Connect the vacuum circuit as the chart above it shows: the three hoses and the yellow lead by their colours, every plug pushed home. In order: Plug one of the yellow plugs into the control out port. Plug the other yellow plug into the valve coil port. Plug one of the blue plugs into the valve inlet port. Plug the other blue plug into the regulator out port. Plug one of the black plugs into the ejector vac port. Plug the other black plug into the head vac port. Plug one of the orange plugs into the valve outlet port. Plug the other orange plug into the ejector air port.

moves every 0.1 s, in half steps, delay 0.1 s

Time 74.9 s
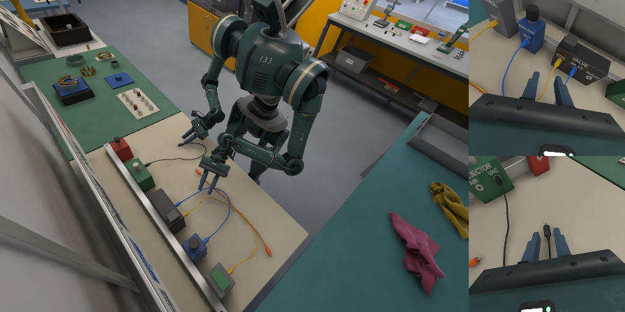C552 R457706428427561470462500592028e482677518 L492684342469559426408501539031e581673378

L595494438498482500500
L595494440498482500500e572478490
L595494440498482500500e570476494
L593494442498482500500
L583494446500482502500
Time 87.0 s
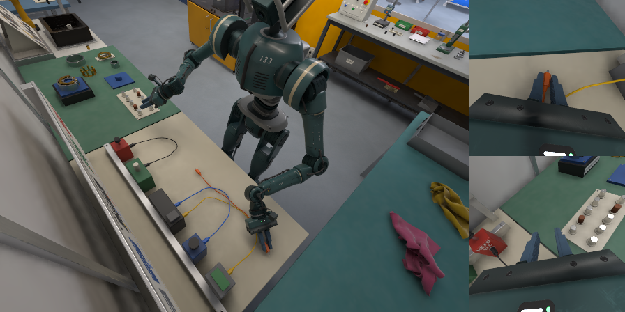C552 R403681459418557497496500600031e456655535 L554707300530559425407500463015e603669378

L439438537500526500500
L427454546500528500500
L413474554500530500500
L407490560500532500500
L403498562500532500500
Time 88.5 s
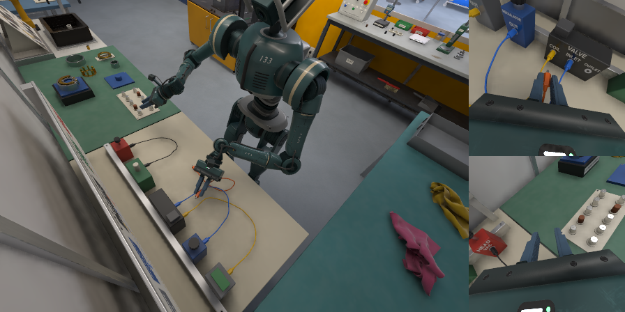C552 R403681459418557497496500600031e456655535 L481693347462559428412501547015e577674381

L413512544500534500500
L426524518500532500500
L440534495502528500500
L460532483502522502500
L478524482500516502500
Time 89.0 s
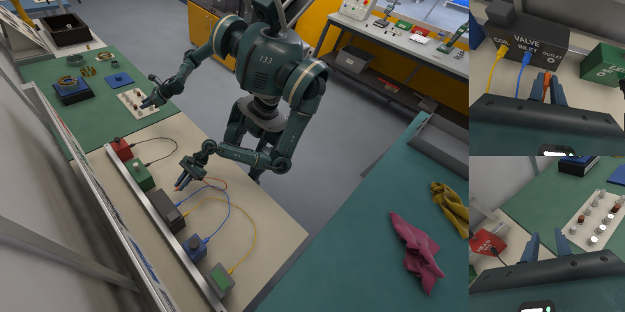C552 R403681459418557497496500600031e456655535 L460699353444559442428501570015e566672379

L492514490500508500500
hold
hold
hold
hold
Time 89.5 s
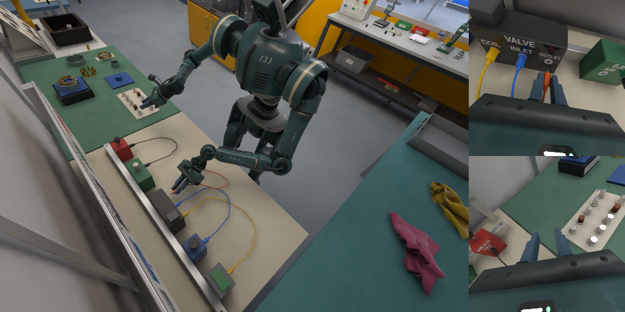C552 R403681459418557497496500600031e456655535 L458701351441559445432500574015e566671377

hold
L494496490500500502500
L488494482
L488496484500500502500
L490498490
L492500492
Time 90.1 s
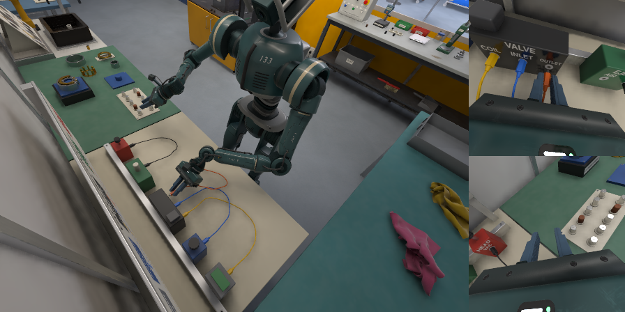C552 R403681459418557497496500600031e456655535 L456700349440559445432499574015e564670376

L492500494
L494500496
L496500496
hold
L498498496
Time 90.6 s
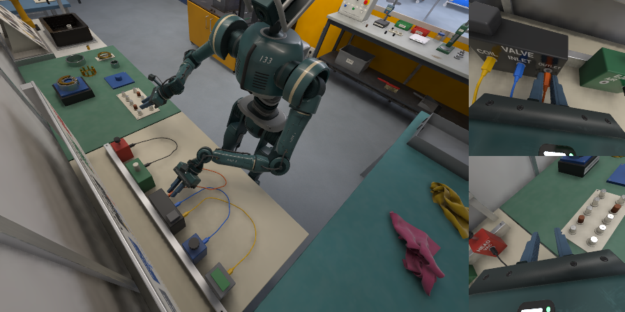C552 R403681459418557497496500600031e456655535 L454700348440559445432499574015e563670375

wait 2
L496500494
L494500492
L492500490
L490500488
L488500486
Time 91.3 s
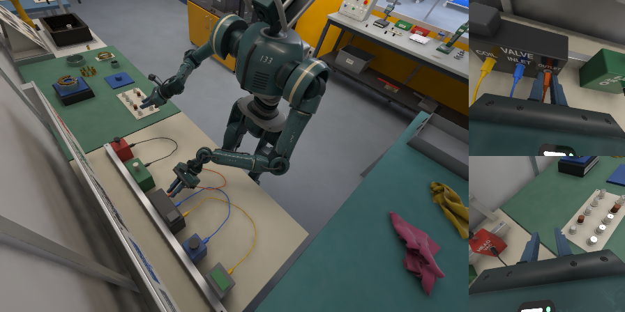C552 R403681459418557497496500600031e456655535 L454700347440559446432499574015e562669375

L486500484
hold
hold
L498500496
L502500500
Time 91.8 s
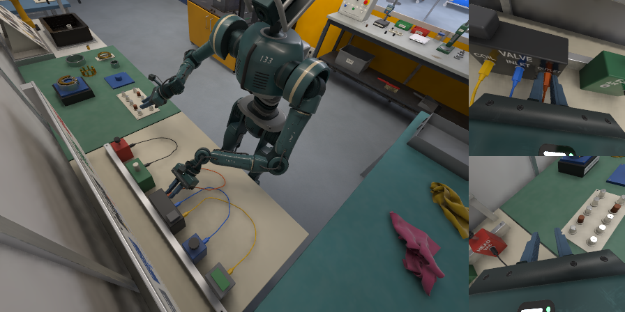C552 R403681459418557497496500600031e456655535 L453700346440559446432499574015e561669375

hold
L502500500
hold
hold
L502500500500500500516
hold
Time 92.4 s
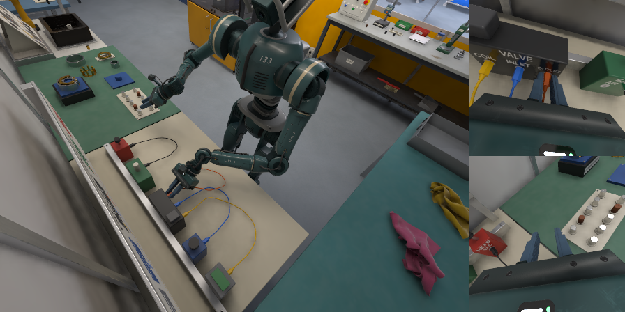C552 R402681459418557497496500600031e456655535 L453700346440558445432499574015e561669375

hold
hold
hold
hold
R510504492 L504486506
R524508481 L510470510500498500500e506504502
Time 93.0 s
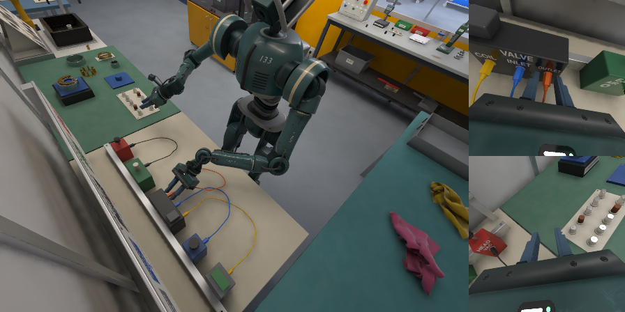C552 R403681459418557497496500600031e456655535 L453700346440558445432499574031e561669375

R545512465 L522456510500496500500e514504500
R563518453 L538446505500494500500e524502493
R571520444500498500500 L560454491500488500500
R575522442500498498500 L575470476500482500500
R577522442 L585482464500478500500
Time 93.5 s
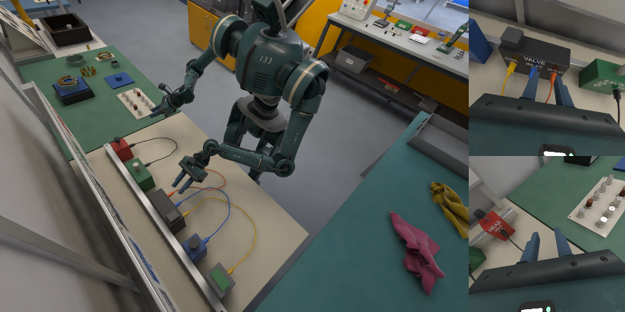C552 R418685447418558496495500600031e460664525 L464688346444558441427499569031e567670374

R577522442 L593490458500476500500
R575522440500498500500 L597492456500474500500
R575522440500498500497 L597492456498474498500e562498501
R577522442e547530437 L595492456498474498500
R577522442500498498500e571534440 L595492456500474500500
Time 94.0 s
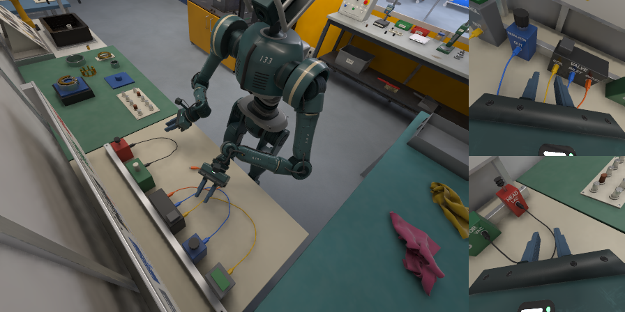C552 R439691432419558495494500600028e469674508 L490685335459558430414500551031e584669372

R573522444e595534448 L597492456500474500500
R567520451e601526456 L597492456500474500500
R551514463500498500500e569514466 L595492458498474500500
R533510475 L595492458498474498500
R516506488 L591492460500474498500
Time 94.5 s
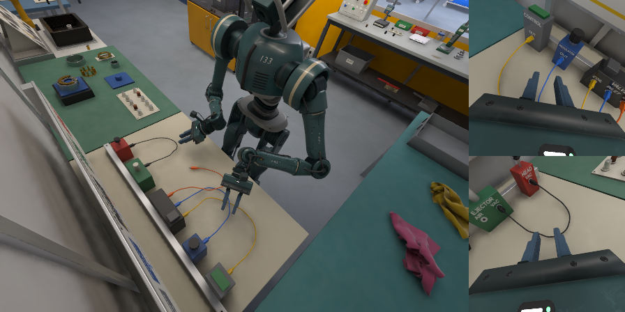C552 R456695419419558494493500600028e490681495 L516683324476557422404499529031e601665371

L583494464500478500500
L563494473500482500500
L542496481500488498500
R500500500 L520498492
L508500498
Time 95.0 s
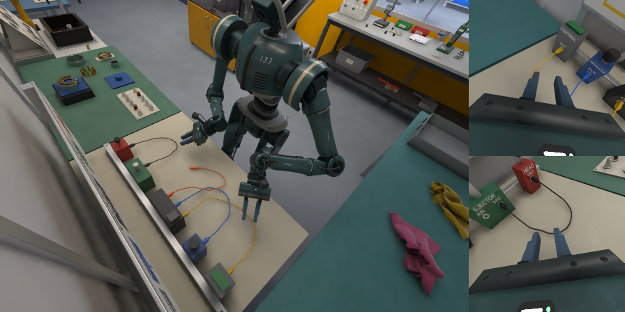C552 R457696418419558494493500600028e491681493 L533681316489558419401500513031e613659370

hold
hold
L498500500
Re486498496
Re476496497
hold
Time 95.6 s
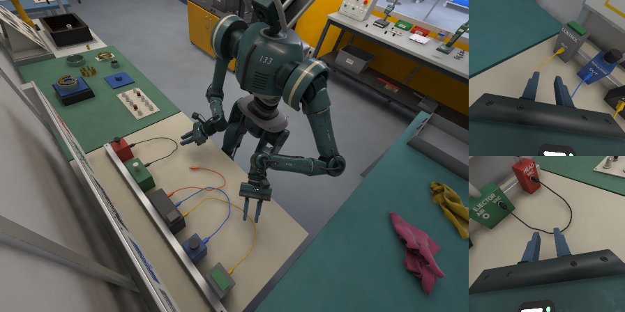C552 R457696418419559494493500600028e490681493 L534681316490558419401500513031e613659370

hold
hold
B500502500
B500506500
B500513500
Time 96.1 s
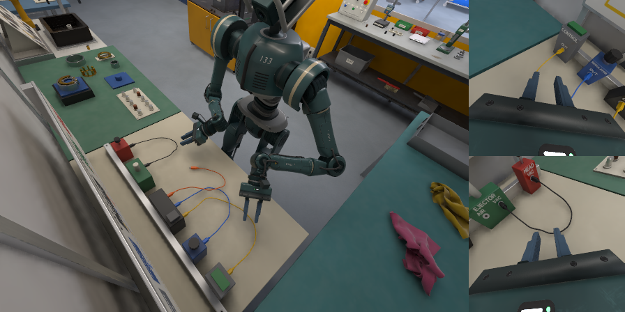C552 R457696418419559494493500600028e488681493 L534681316490558419401500513031e613659370

B500520500
B500526500
B500530500
B500532500
B500533500
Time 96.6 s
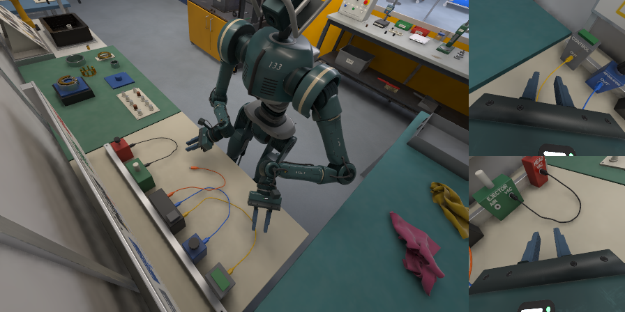C552 R466696408419559494493500600028e496681485 L543681306490558419401500513031e621659362

B500534500
B500532500
B500529500
B500525500
R498500500 B500519499
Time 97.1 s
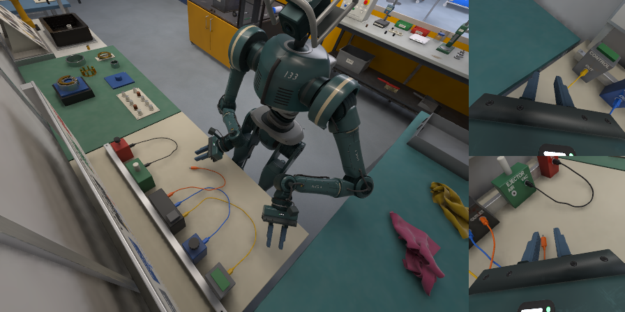C552 R478696395419558494493500600028e508681472 L554681293490558419401500513031e633659349

B500513500
B500506500
hold
hold
hold
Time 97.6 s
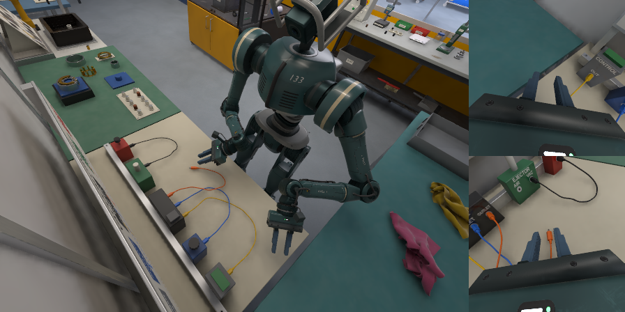C552 R480696392419559494493500600028e512681467 L557681290489558419401500513031e637659344

hold
R490522498e520504506
R480546500500502500500e524504509
R478556500e510502508
R478552498
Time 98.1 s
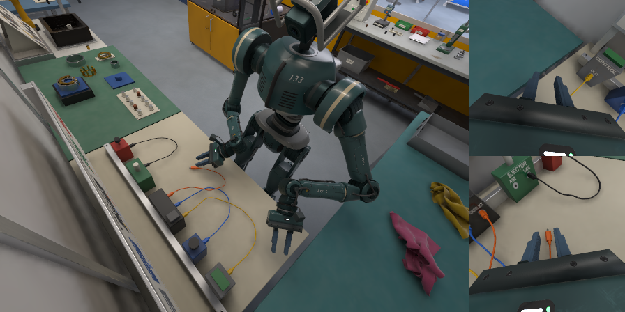C552 R478702392419558495494500600028e515681468 L557681290489558419401500513031e637659344

R482544498
R488532498
R492522498
R492516498
R494512498
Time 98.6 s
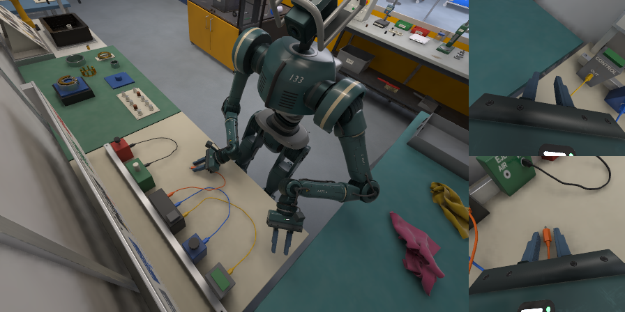C552 R474712391419558495494500600028e514681469 L557681290489558419401500513031e637659344

R496508498
R496510500
R496510500500500498500
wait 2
R496504500
R496502500500500498472
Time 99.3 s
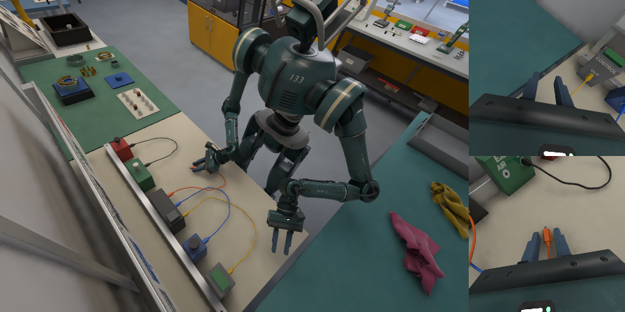C552 R474712391419558495494500600028e514681468 L557681290489558419401500513031e637659344

R496500500
hold
R498500498
hold
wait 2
R496492498500494500500
